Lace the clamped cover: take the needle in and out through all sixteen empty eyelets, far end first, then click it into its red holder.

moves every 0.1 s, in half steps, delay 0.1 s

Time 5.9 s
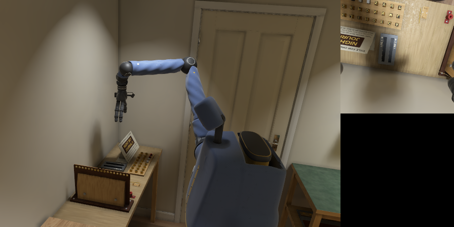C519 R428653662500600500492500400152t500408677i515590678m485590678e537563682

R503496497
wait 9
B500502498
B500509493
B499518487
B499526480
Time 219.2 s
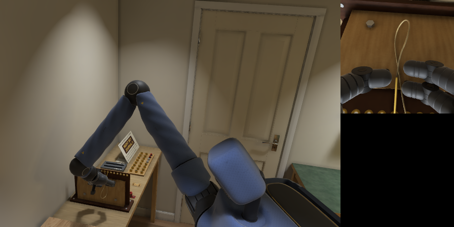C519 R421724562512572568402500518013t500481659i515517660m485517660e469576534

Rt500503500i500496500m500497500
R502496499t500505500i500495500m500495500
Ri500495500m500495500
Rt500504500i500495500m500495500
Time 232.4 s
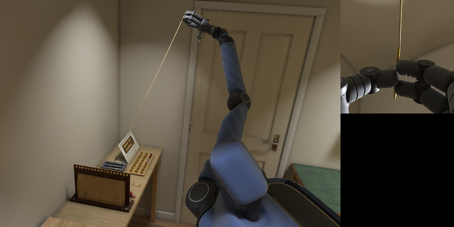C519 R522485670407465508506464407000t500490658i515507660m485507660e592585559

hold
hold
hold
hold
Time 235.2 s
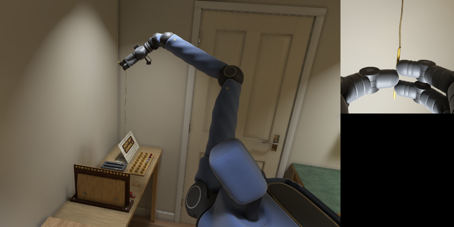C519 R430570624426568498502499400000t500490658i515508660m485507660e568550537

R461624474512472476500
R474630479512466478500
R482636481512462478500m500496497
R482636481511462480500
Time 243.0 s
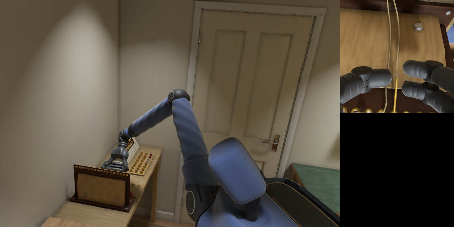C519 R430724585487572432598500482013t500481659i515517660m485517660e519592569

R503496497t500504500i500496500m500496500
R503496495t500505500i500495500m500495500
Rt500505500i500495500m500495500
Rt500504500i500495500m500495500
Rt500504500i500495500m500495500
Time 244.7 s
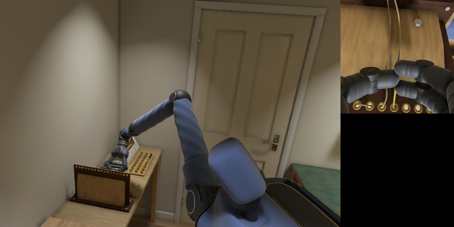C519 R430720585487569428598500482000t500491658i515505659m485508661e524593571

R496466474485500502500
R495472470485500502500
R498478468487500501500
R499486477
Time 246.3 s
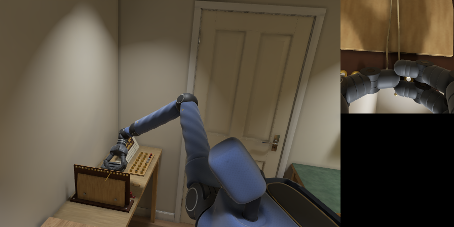C519 R429712577486559420598500482000t500490658i515506659m485508660e531598574

Rt500492500m500508500
Rm500505500
hold
hold
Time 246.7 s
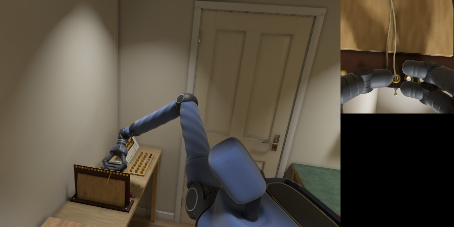C519 R429712577486559420598500482012t500482658i515516660m485516660e531598574

hold
hold
R502496499502500500500
R502490499511500499500
R502480500519500497500
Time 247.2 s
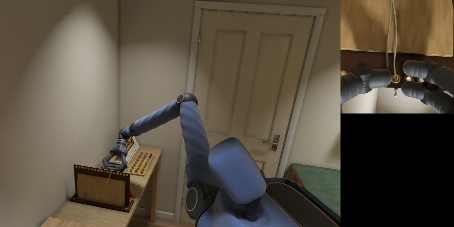C519 R429712577486561422598500482013t500481658i515517660m485517660e530595573

R502470500528502495500
R502468500534502494500e457412442
R502468500537500493500e453412433
R500472498539498493500
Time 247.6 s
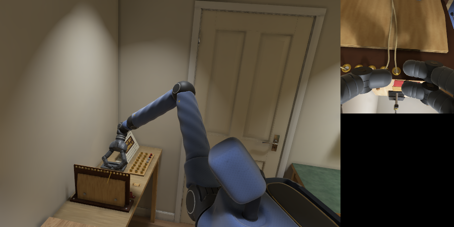C519 R429707578488578438598500481013t500481658i515517660m485517660e522574559

R500480494539500493500
R499486487539500493500
R499488485537500493500
R500488484537500493500
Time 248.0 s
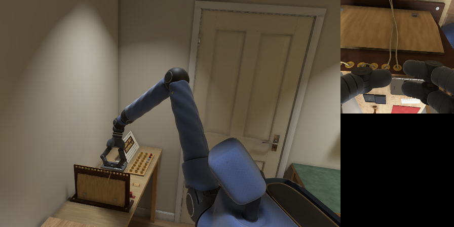C519 R428705577493591459598500482013t500481658i515517660m485517660e513560545

R500488484536500495500e451452424
R500490484536500495500e465462436
R500490484537500493500e472470446
R500492484539500493500e481478462
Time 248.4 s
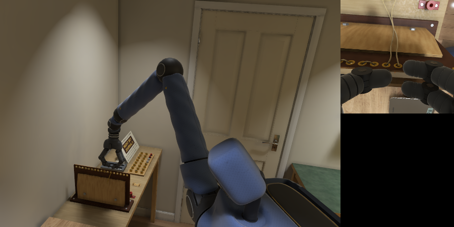C519 R428703574498599488598500482013t500481658i515517660m485517660e504546524

R498496483539500493500e494490484
R499498481537500493500e493500496
R500500482537500493500e482506498
R499500479539500493500e470508495
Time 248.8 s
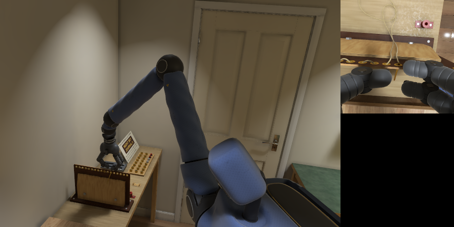C519 R428703572502599516598501482013t500481658i515517660m485517660e504543521

R497502479537502493500e457512491
R499504479537502493500e445516488
R499510481537500493500e435524490
R502520484537500493500e421534493
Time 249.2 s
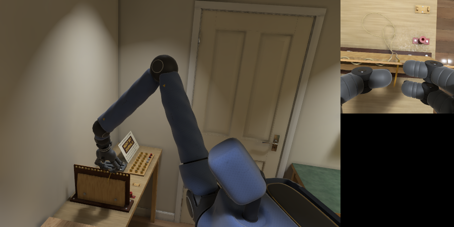C519 R427705569507591542598501482013t500481658i515517660m485517660e495545517

R503534488539500491500e406548497
R504544491537500493500e397562501
R504544491531500493500e407566510
R504534493526500496500e426562515
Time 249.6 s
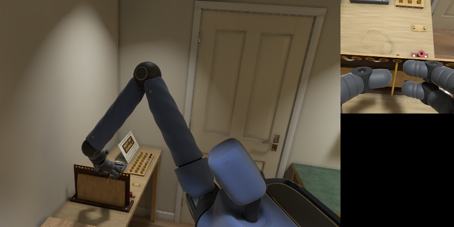C519 R427713568512576563598500482013t500481658i515517660m485517660e477555517

R505518495e454542511
Re478520505
R505494497502500500500
hold
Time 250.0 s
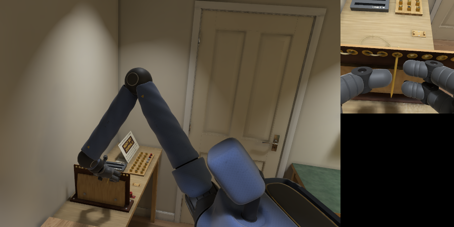C519 R428715567512572568598500482013t500481658i515517660m485517660e472559518

R502498500t500505501i500495500m500496500
R500502508m500495500e501518523
R499504512t500505500i500494500m500495500e503526536
Rt500504500i500494500m500495500e501520527
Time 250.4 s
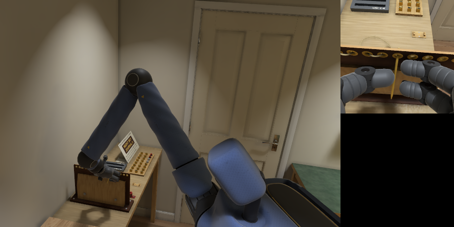C519 R427716569512572568598500482004t500486659i515512661m485513660e473561521

Rt500504500i500495500m500495500
R502494499t500504500i500500501m500495500
Rt500500499i500499499m500499499
Rt500501498i500497498m500499499
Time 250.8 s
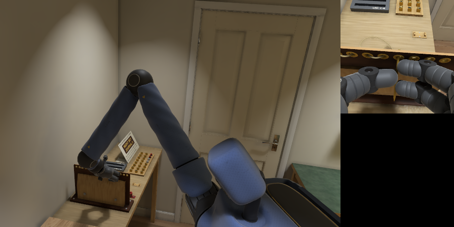C519 R427716569512572569598500482000t500489659i515510661m485508660e473561522

Rt500503498i500494498m500498499
R502496500i500495498m500498499
hold
R502494500496500501500e512512526
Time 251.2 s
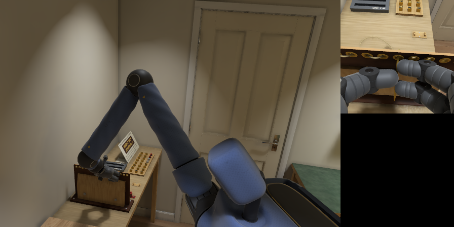C519 R427716569512572569598500482000t500490658i515509661m485508660e473562522

R500496498491500502500t500502499e532516547
R501498494487500503500m500498499e540520555
R500504484485500502500e538524555
R496510468489502503500e522534553
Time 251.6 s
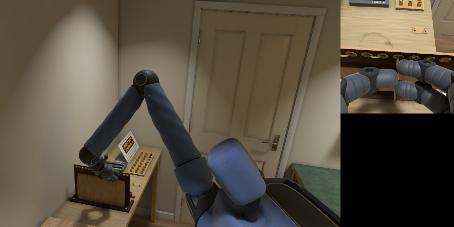C519 R427717567511578562598500482000t500490658i515508660m485508660e481564532

R493508455491504504500e506530534
R491488438487510509500m500497498
R491464421482518514500t500503498
R492448409477526519500t500504498m500496498
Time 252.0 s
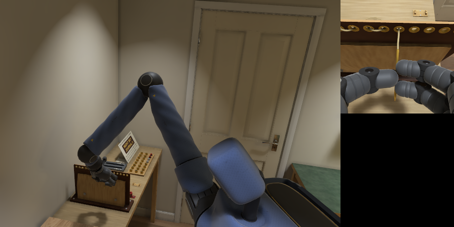C519 R424715555510584554597505474000t500490658i515507660m485508660e486565536

R493444405472532520500i500496499
R489448404473542518500t500505497i500496498
R484454405473552516500i500495498m500495497
R482460407474558514500t500506496
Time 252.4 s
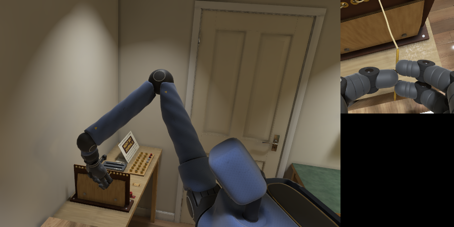C519 R422705534510593534583511446000t500490659i515507660m485508660e496563541

R484462405474560514500e517514523
R488462406476562515500e518508517
R488460406476562515500e524520529
R487458404474562514500e528538546
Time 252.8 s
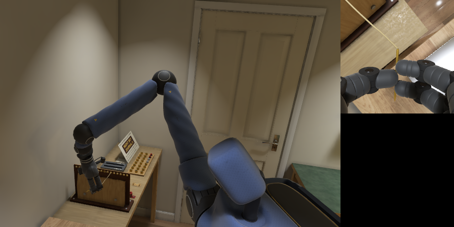C519 R418698513510599513549506413000t500490659i515507660m485508660e501565545

R488462406474562514500e530550555
R491468419476562515500t500507495i500494497m500494496
R495474439480562514500
R504490483489564510500
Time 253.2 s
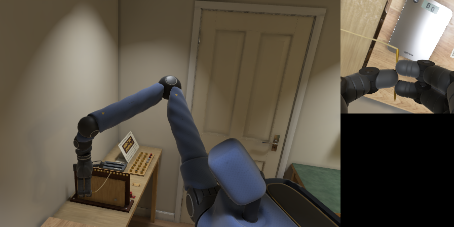C519 R416691496500600495505495400000t500490658i515507660m485507660e507575555

R514506526499566504500
R518516560506566501500
R522520578508566500500
R523522580510566500500e530496505
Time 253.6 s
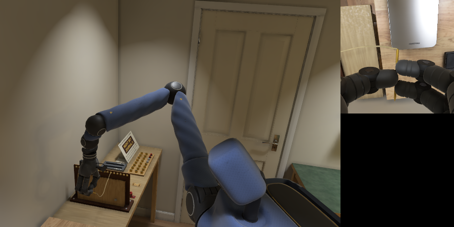C519 R419694507496600498457496410000t500490658i515507660m485507660e514583563

R523522582513566499500e524468485
R523520582513566499500e516480492
R523522582513566499500e511504505
R522524584513564499500e506496500
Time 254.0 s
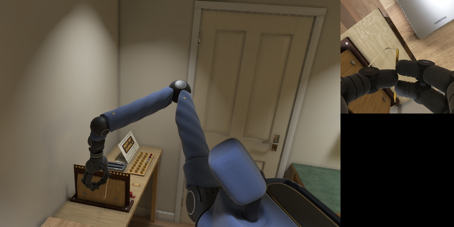C519 R423700526498600508419503442000t500490658i515507660m485507660e519579562

R521524581511562499500e501492494
R520524575510558500500e501502502
R519526564512550503500
R518528560511544505500t500508495m500493496
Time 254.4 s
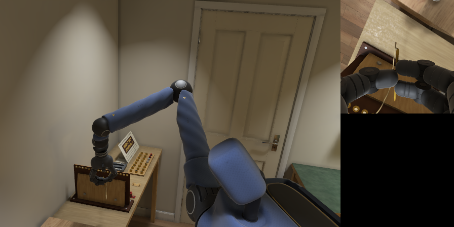C519 R427705541502599513403505477000t500490658i515507660m485507660e520578561

R515530555509538504500
R514530553509536506500
R513528548509534506500
R511520538507526504500
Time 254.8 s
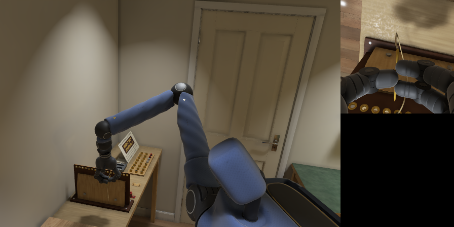C519 R429713555503598519401501510000t500490659i515507660m485507660e522583565

R509512523503518503500
R506504510t500507496i500495498m500494496
R504500501502502500500t500506497i500496498m500495497
hold
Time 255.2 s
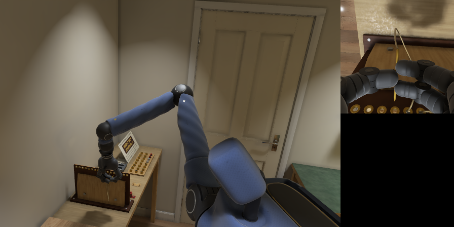C519 R430715558504598520402500518000t500490659i515507660m485507660e523584566

hold
hold
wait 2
R502494507t500507495i500494497m500493495
R504490516t500508495
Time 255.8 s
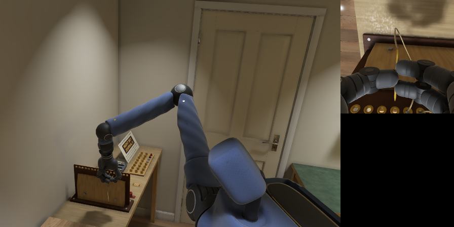C519 R430715558504598521402500518000t500490659i515507660m485508660e522584566

R505490520504500499500m500492495
R505492522511500499500
R504498517519500497500
R505500514528500497500
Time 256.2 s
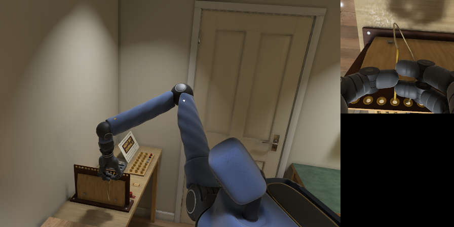C519 R431714563505597526402500518000t500490659i515507660m485508660e520582564

R504502509532500496500t500509494i500493496e433486473
R505504505534500494500m500491494e421500476
R503504503534500494500i500493497m500492495e422514483
R503504505532500494500i500493496m500491494
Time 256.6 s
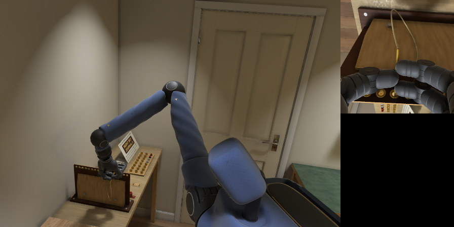C519 R431715566508589545402500518000t500490659i515507660m485508660e509580560

R505504505531500493500
R505504505530500495500t500508495i500492496m500493497
R505504505528500495500m500493496
R505504505524500496500t500510494i500491495m500492496e422496456
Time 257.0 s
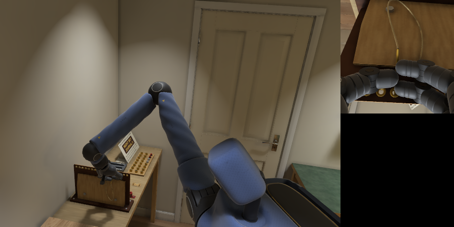C519 R431716568512574566402500518000t500490659i515507661m485507660e488580550

R503504503515500498500t500508495i500493496m500494497e442492461
Rt500505497i500495497m500496498
Rt500503498i500497498m500498498
R505500505500500500500
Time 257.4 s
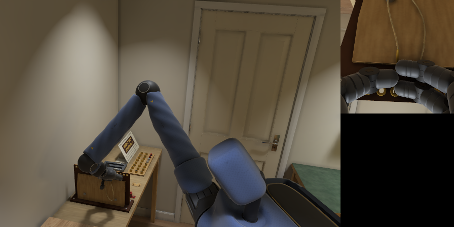C519 R432716568513568573402500518000t500490658i515507660m485507660e481578545

R503500503m500498499
Rt500503499i500497499
Rt500500499i500501500m500502500
Rt500495500i500507500m500507500
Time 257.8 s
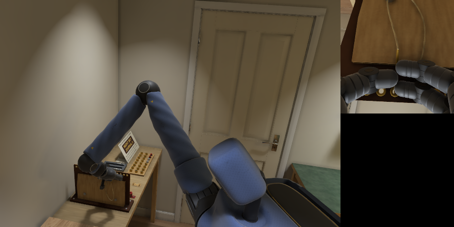C519 R431716568513567573402500518000t500489658i515507659m485507660e480578544

Rt500492501i500510501m500510501
Rt500492501i500509501
Rt500496501m500506501
Rt500499500m500505501
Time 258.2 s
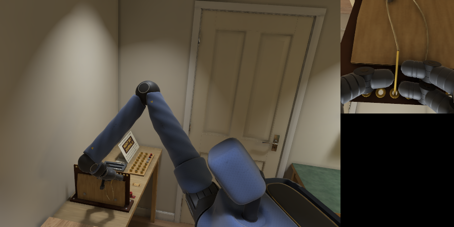C519 R432717569513567573402500518011t500482658i515516660m485515659e480578544

hold
Rm500503501
hold
R502498499
R502504492498500501500e490500491
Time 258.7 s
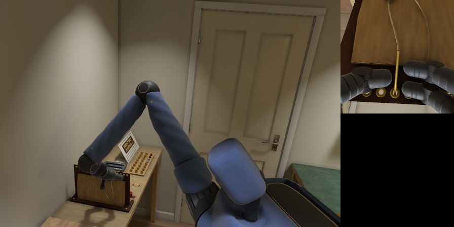C519 R432717568513567573402500518014t500481658i515517660m485518660e480578544

R500512482496500501500m500501501e481492479
R497518470494500500500m500499500e472488470
R496520466493500502500e471486466
R497518472493500502500e476488471
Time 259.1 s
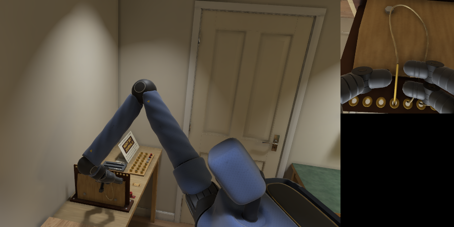C519 R431721563513570571402500518014t500481658i515517660m485518660e474574537

R499512481494500500500m500499500e485496484
R502504490e495502497
Re500504506
R502496499
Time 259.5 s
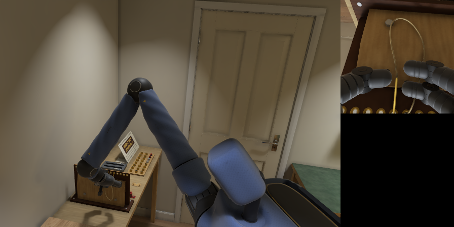C519 R430723561513572569402500518013t500481658i515517660m485517660e473573534

hold
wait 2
R503496497
R503496497
hold
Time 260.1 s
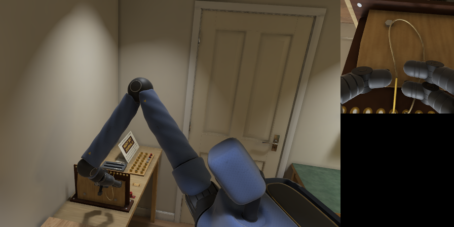C519 R430723561513572569402500518013t500481658i515517660m485517660e473573534

hold
R502496500t500505500i500495500m500495500
R501496502
Ri500495500m500495500
R504498499t500504500i500495500m500495500
Ri500495500m500495500
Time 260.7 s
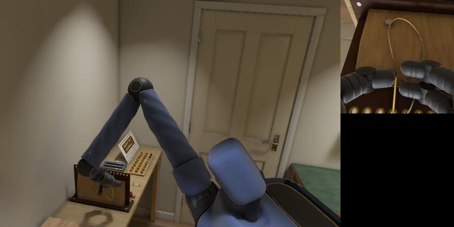C519 R430723561513572569402500518004t500486658i515512660m485512660e473573534

Rt500504500i500495500m500495500
Rt500504500
Rt500501499i500499499m500498499
Rt500503498i500498499m500496498
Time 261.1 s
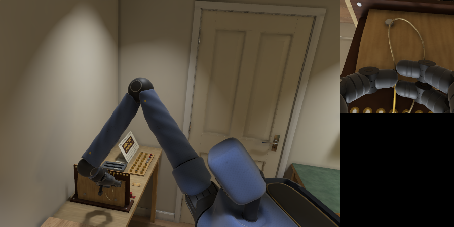C519 R430723561513572569402500518000t500490659i515507660m485509661e473573534

Ri500498499
hold
R502494499
R502488492504500501500
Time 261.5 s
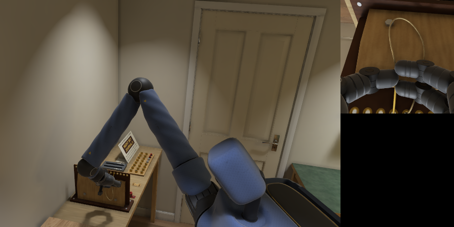C519 R430723561513572569402500518000t500490658i515506659m485508661e473573534

R500480490506500500500
R503472497509500498500
R506466510513502499500i500499500m500496498
R508464518515502499500m500496498
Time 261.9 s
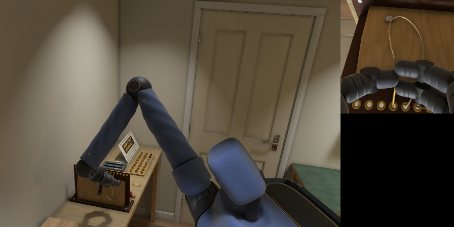C519 R430719561513568572402500518000t500491658i515506659m485508661e470570530

R507466522515500498500t500502499
R508474527513500497500
R508480527511500497500t500503498i500499499
R506486518509500498500
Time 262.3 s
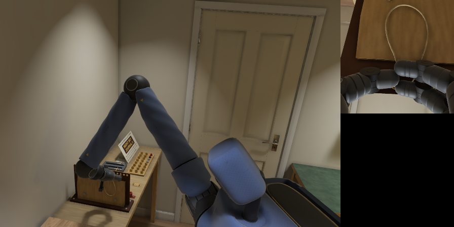C519 R431713567514561578402500518000t500491658i515505659m485508661e469569527

R504490507t500502499
hold
Ri500499500
Rt500501500i500500501m500497498
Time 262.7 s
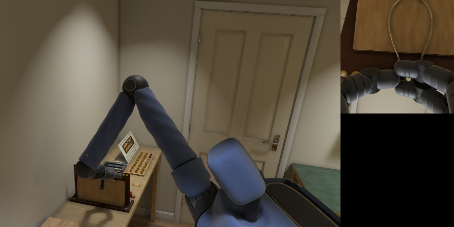C519 R432712569515558580402500518000t500492657i515505659m485508661e468569526

Rt500500501
R502496500
Rt500501500
Rt500500499i500501500m500499499
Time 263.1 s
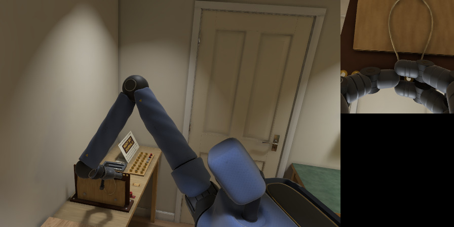C519 R432712569515558580402500518000t500491658i515506660m485507661e468569526

Rt500496500i500505500m500503499
Rt500492500i500509500m500508499
Rt500491501i500510500m500510500
R503498497
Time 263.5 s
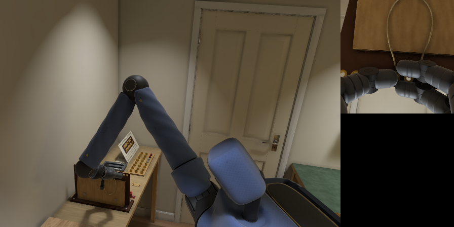C519 R432712569515558580402500518000t500488658i515510660m485510660e468569526

hold
Rt500499500
R502496499
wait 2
R502492499494500500500e516496510
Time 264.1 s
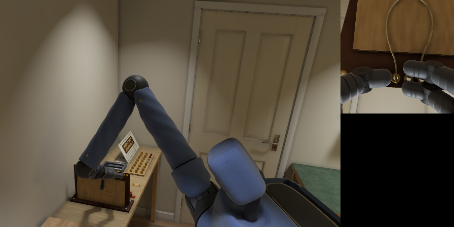C519 R432712569515558580402500518013t500481659i515517660m485517660e468569526

R503486497485500502500
R505478495478500505500e575476539
R506474493473500508500e588470536
R503472495469500507500e597476543
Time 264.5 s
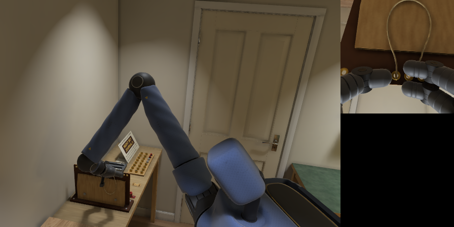C519 R432710568514566574402500518013t500481659i515517660m485517660e477565530

R503472495468500506500
R503476497468500506500
R503480503468500506500
R504486509466500506500
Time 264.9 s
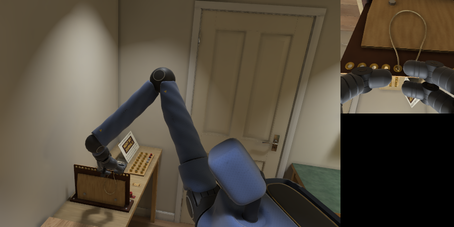C519 R432705567509583554402500518013t500481659i515517660m485517660e505561542

R505488512463500507500
R503488513463500507500
R503490513463500507500
R505490512463500507500
